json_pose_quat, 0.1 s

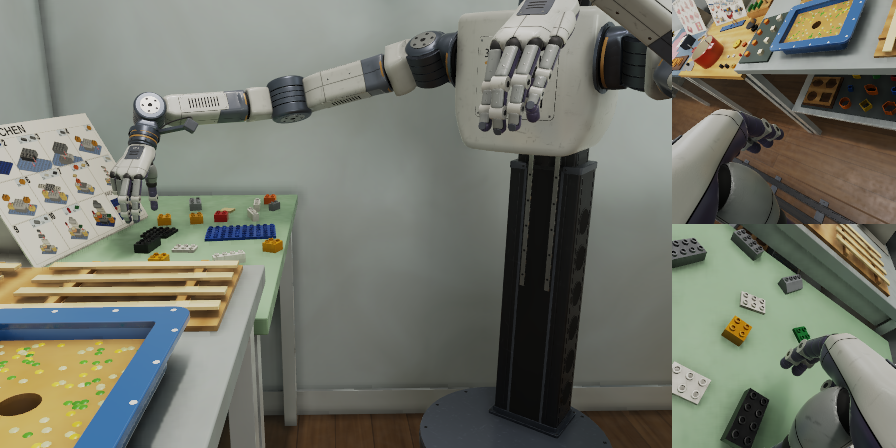R 568 -615 846, 0 0 -100, 85 52 0, 87, tips 15 -4 125, 23 97 125, 6 99 125, -10 40 67, -21 39 60. L 592 199 1085, 0 0 -100, -100 0 0, 96, tips 15 12 123, 21 -106 124, 4 -106 125, -13 -107 122, -28 -104 102. Base. Camera 1261 486 1150, -74 -61 -26, -63 77 -1
{"right": {"position": [0.568, -0.615, 0.846], "rotation": [0.003, -0.491, -0.871, -0.001], "gripper": 0.087, "thumb": [0.015, -0.004, 0.125], "index": [0.023, 0.097, 0.125], "middle": [0.006, 0.099, 0.125], "ring": [-0.010, 0.040, 0.067], "little": [-0.021, 0.039, 0.060]}, "left": {"position": [0.592, 0.199, 1.085], "rotation": [0.001, 0.707, -0.707, 0.000], "gripper": 0.096, "thumb": [0.015, 0.012, 0.123], "index": [0.021, -0.106, 0.124], "middle": [0.004, -0.106, 0.125], "ring": [-0.013, -0.107, 0.122], "little": [-0.028, -0.104, 0.102]}, "base": [0.000, 0.000, 0.000]}

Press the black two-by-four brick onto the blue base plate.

{"right": {"position": [0.568, -0.615, 0.809], "rotation": [0.001, -0.491, -0.871, 0.000], "gripper": 0.084, "thumb": [0.015, -0.001, 0.125], "index": [0.023, 0.096, 0.126], "middle": [0.006, 0.096, 0.125], "ring": [-0.010, 0.040, 0.066], "little": [-0.021, 0.039, 0.059]}}
